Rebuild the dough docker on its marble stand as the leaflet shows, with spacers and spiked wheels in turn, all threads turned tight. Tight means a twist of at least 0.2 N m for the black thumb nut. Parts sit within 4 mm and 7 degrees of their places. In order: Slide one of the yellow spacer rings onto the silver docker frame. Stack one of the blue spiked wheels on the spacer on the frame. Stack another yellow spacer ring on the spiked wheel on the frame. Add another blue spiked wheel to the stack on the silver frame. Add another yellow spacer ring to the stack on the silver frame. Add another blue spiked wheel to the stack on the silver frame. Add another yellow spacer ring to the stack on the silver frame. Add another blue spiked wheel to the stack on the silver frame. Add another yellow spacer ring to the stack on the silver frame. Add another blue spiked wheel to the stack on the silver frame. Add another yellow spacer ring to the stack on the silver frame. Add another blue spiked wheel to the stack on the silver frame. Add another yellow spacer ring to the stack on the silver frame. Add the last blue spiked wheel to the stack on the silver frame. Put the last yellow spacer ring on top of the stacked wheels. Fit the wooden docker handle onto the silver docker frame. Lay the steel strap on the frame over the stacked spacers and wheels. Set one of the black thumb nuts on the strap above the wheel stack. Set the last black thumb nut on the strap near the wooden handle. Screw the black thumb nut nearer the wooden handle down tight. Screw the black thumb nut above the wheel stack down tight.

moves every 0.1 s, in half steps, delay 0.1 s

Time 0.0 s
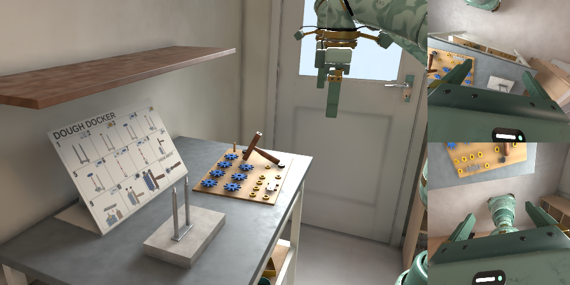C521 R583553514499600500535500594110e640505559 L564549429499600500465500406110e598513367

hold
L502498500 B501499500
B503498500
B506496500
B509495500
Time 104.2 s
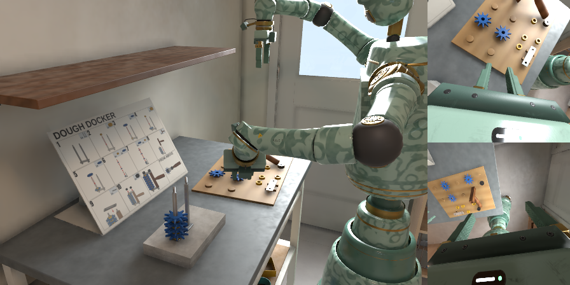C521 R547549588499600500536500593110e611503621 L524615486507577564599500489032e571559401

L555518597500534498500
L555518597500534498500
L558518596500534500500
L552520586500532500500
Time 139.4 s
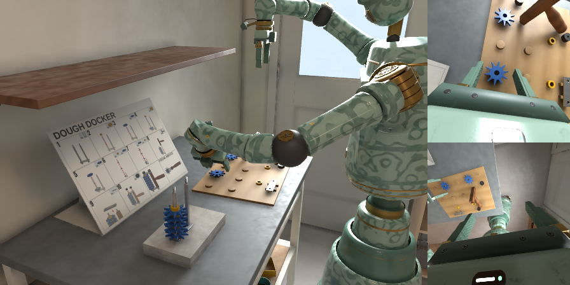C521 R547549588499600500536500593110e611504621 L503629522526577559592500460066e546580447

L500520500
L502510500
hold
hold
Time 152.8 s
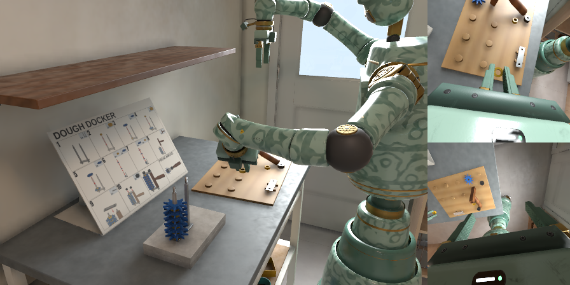C521 R547549588499600500536500593110e611503621 L518608482516577562597500475019e568560403

L437452418500460500500
L436454415500460500500
L436456415500460500500
L436460413500460502500
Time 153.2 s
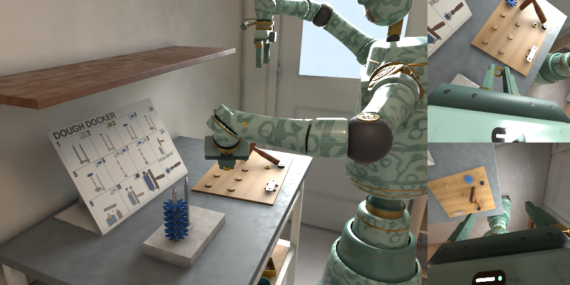C521 R547549588499600500536500593110e611503621 L503597463496576564600499507019e572554399

L434462413500462502500
L433464410498462501500
L433468410498462500500
L431470410500460500500
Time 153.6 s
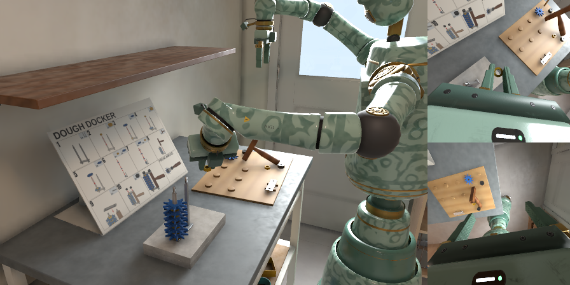C521 R547549588499600500536500593110e611503621 L491591447481576561595500530019e572552399

L433476410500462502500
L440488422498464501500
L453500438498468501500
L471514465498478501500
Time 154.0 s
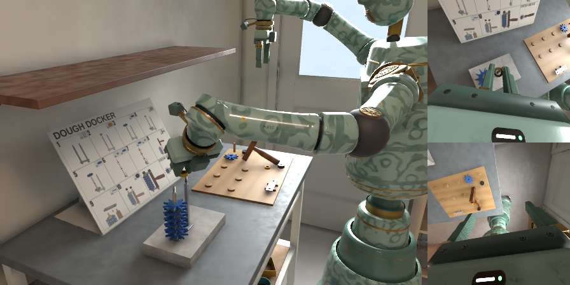C521 R547549588499600500536500593110e611503621 L476587428464576554583499556019e568553402

L487520485498486501500
L497516497
hold
L502500500500500500500
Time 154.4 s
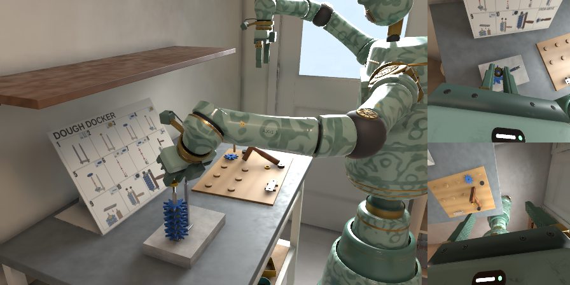C521 R547549588499600500536500593110e611503621 L474590426460577551579500562019e569554402

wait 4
L502500500
L502502500
L502506500
L502510500
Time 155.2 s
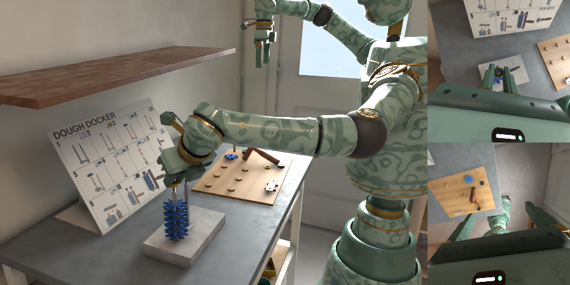C521 R547549588499600500536500593110e611503621 L475591426460577551579500561019e569554402

L502510500
L502510499
L502510499
L500510500
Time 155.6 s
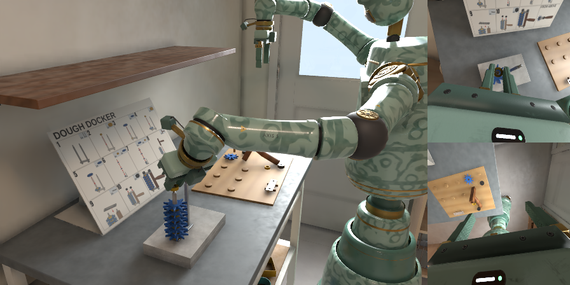C521 R547549588499600500536500593110e611503621 L475593426460577551579500561019e569554401

L500510500
L500512500
L502512500
L502510500
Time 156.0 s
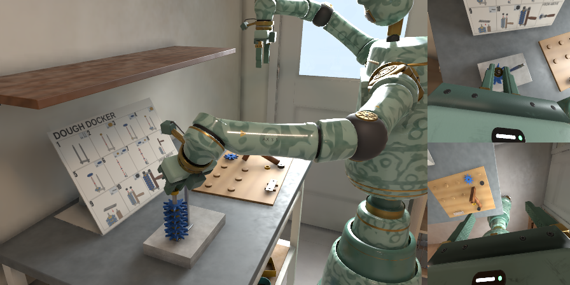C521 R547549588499600500536500593110e611503621 L475596426460577551579500561019e569555402

L502510500
L500510500
L500510500
L502510500
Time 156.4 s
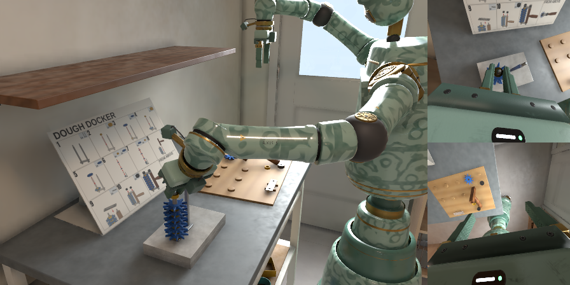C521 R547549588499600500536500593110e611503621 L475599426460577551579500561019e569556402

L502512500
L500510500
L500510500
L502510500500500500510
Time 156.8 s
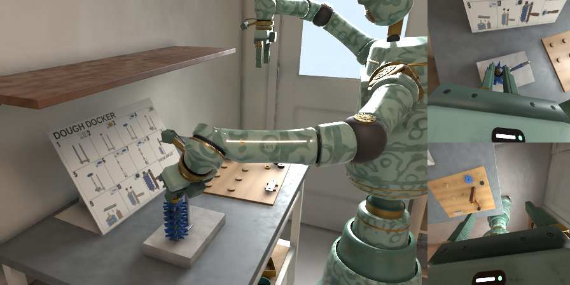C521 R547549588499600500536500593110e611503621 L475601426460577551579500562019e569556402

L502508500
hold
hold
L500488500500502500500
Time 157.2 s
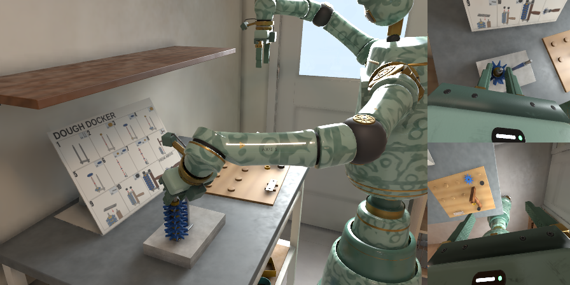C521 R547549588499600500536500593110e611503621 L475602426460577551579500561029e569557402

L501472502500504500500
L504446509500512500500
L509430523498520500537
L518442555497532497500
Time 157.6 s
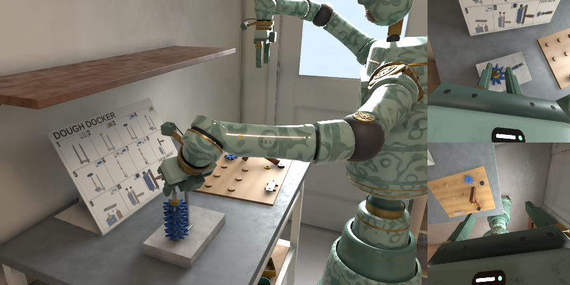C521 R547549588499600500536500593110e611503621 L476592428465577553584500555034e567555403

L527466588497542497500
L530496608497546497500
L531516612497544497500
L533526612498542500500
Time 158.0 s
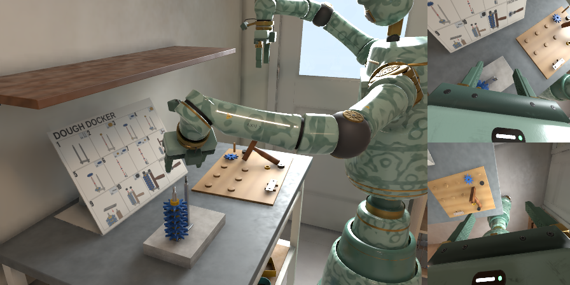C521 R547549588499600500536500593110e611503621 L482590451486579559597500524066e562557408

L534526609498540500500e475514527
L534526609498538500500
L535526607498536500500
L537530607498534500500
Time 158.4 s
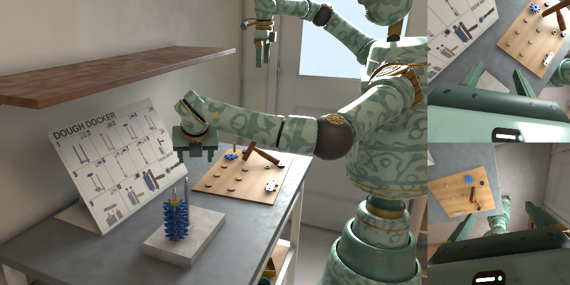C521 R547549588499600500536500593110e611503621 L489596474502580560600501497066e557560414

L537528607498532500500
L535528605498530500500
L535528605498528500500
L535528605498528500500
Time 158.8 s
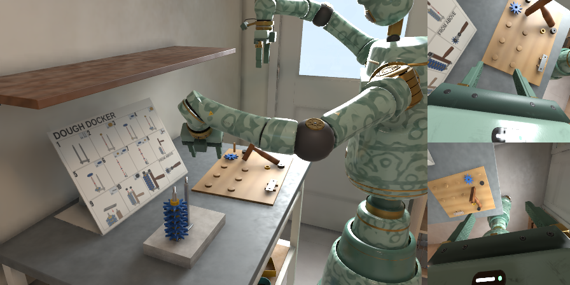C521 R547549588499600500536500593110e611503621 L497602496514581556597500475066e551565424

L535528605498528501500
L533528604498528501500
L533530604498528501500
L533530604498528501500
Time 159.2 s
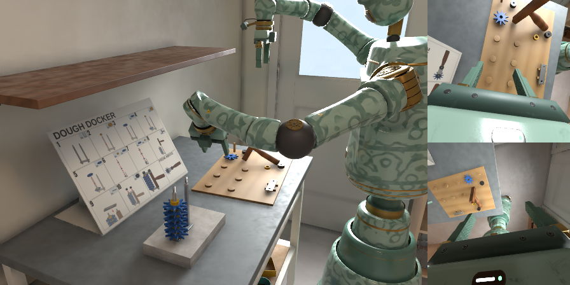C521 R547549588499600500536500593110e611503621 L504609518525583551590500456066e545569439

L533530604498526501500
L533528604498526501500
L534528602498526501500
L532530602500528502500
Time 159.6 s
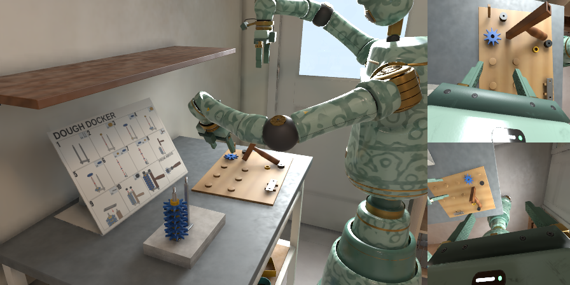C521 R547549588499600500536500593110e611503621 L510614537533583544581499441066e541572459

L530530601499528504500
L528532593499526504500
L525532578499524504500
L515528549500520502500
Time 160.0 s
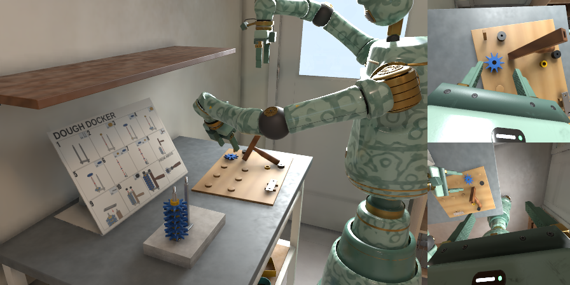C521 R547549588499600500536500593110e611503621 L516621556540584536568500426066e543572482

L507522524500514502500
L503512507500508502500
hold
L500500498
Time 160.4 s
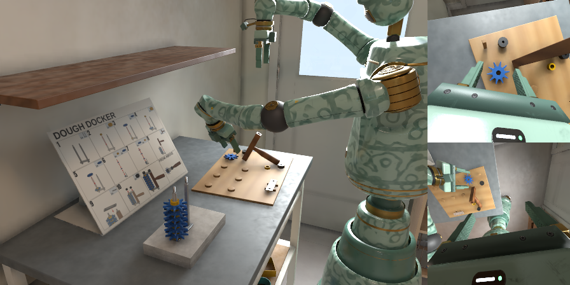C521 R547549588499600500536500593110e611503621 L517624559542585533562500422066e545571489

hold
hold
hold
L500508498
L501516496
